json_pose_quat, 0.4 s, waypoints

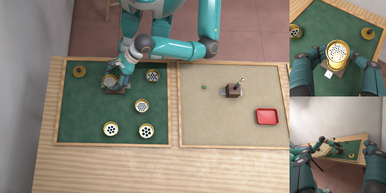R 250 -359 314, 72 69 -7, 63 -70 -33, 126, tips 0 -75 146, 12 74 147, -12 74 147. L 509 -31 69, 42 -47 -78, -75 -66 -1, 52, tips 0 35 145, 12 -34 147, -12 -33 146. Base. Camera 928 184 1122, -34 -5 -94, -25 97 3
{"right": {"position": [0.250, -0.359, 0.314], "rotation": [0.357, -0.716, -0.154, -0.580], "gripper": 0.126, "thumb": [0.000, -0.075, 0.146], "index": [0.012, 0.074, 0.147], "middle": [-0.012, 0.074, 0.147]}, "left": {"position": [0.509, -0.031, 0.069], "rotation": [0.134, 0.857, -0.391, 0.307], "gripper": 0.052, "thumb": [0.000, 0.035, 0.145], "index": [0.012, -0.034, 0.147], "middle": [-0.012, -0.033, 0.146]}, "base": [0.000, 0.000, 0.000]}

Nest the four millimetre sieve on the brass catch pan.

{"right": {"position": [0.250, -0.360, 0.314]}, "left": {"position": [0.496, -0.013, 0.059], "rotation": [0.135, 0.858, -0.391, 0.305], "gripper": 0.037, "thumb": [0.000, 0.026, 0.144], "index": [0.012, -0.027, 0.146], "middle": [-0.012, -0.027, 0.145]}}
